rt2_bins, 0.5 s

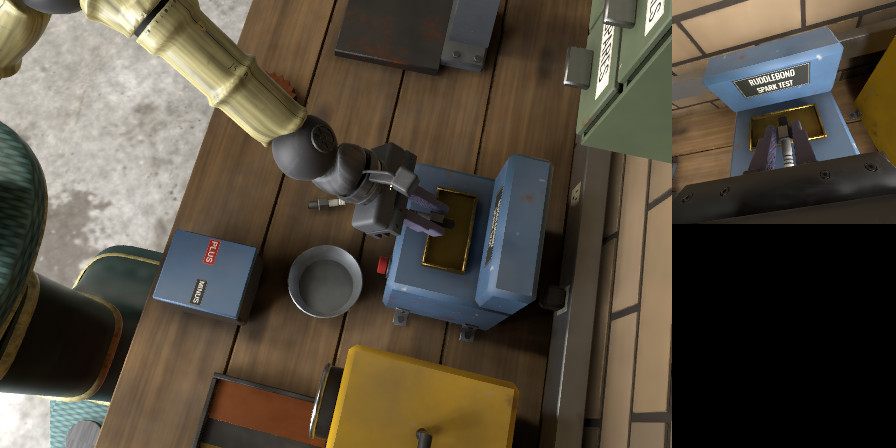R 177 -703 196, 1 -78 -62, -100 -1 0, 22. Camera -105 -644 938, 31 9 -95, 24 -97 -2

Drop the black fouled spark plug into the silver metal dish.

0 83 198 114 166 129 135 254
